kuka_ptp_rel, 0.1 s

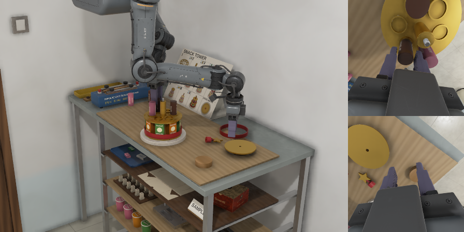R joints -7 -6 24 93 25 -84 -3, 333 -398 156, 0 0 -100, -73 -68 0, 42. L joints 62 9 -122 98 -57 -32 118, 247 30 176, 0 0 -100, -86 -51 0, 37. Torso joints 786. Base. Camera -849 -1689 935, 53 76 -38, 82 -57 1

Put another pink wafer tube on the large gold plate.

L: PTP_REL {A1 1.42, A2 0.93, A3 1.17, A4 2.81, A5 -2.27, A6 0.25, A7 1.94}
